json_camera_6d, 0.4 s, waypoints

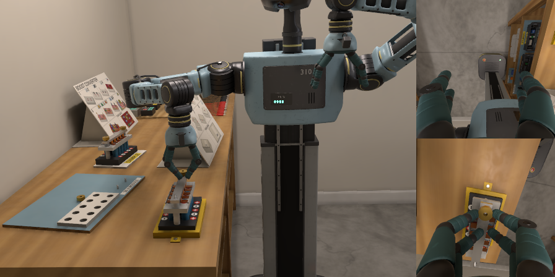R -68 92 1198, 5 96 28, 99 -8 10, 19, tips 19 -18 131, 19 18 131, -19 11 129, -19 -11 129. L 356 -154 1202, 5 96 28, -99 3 10, 112, tips 19 66 131, 19 -66 131, -19 -66 131, -19 66 131. Base. Camera 1390, -5 -96 -28
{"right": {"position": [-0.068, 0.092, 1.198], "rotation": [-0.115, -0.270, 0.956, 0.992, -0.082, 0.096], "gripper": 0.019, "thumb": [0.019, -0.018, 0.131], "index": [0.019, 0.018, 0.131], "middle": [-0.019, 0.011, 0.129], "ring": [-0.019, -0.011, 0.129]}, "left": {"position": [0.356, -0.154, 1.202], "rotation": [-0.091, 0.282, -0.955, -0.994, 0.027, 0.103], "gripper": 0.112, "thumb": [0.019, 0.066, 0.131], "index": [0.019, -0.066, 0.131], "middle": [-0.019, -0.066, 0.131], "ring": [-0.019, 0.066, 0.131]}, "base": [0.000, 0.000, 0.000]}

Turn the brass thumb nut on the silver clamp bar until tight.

{"right": {"position": [-0.082, 0.092, 1.202], "rotation": [0.656, -0.241, 0.715, 0.753, 0.142, -0.643], "gripper": 0.004, "thumb": [0.019, -0.009, 0.128], "index": [0.019, 0.005, 0.127], "middle": [-0.019, 0.005, 0.127], "ring": [-0.019, -0.005, 0.127]}, "left": {"position": [0.356, -0.154, 1.201], "rotation": [-0.091, 0.281, -0.955, -0.994, 0.027, 0.102], "gripper": 0.112, "thumb": [0.019, 0.066, 0.131], "index": [0.019, -0.066, 0.131], "middle": [-0.019, -0.066, 0.131], "ring": [-0.019, 0.066, 0.131]}, "base": [0.000, 0.000, 0.000]}
